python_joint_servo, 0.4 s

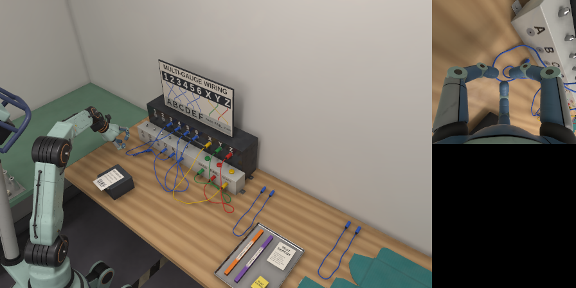R joints -36 12 89 -38 51 125, 553 243 77, 50 -10 -86, 25 -94 25, 21, tips 0 -19 133, 16 9 133, -16 9 133. Torso joints 19. Base. Camera -168 -976 1186, 58 50 -65, 64 -77 -3
arm.servo_j([-0.624, 0.201, 1.553, -0.671, 0.898, 2.185])
arm.gripper.move(0.021)
arm.move_thumb(0.000, -0.019, 0.133)
arm.move_index(0.016, 0.009, 0.133)
arm.move_middle(-0.016, 0.009, 0.133)
torso.move(0.019)
base.move(0.000, 0.000, 0.000)

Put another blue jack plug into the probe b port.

arm.servo_j([-0.654, 0.249, 1.516, -0.701, 0.947, 2.311])
arm.move_thumb(0.000, -0.018, 0.133)
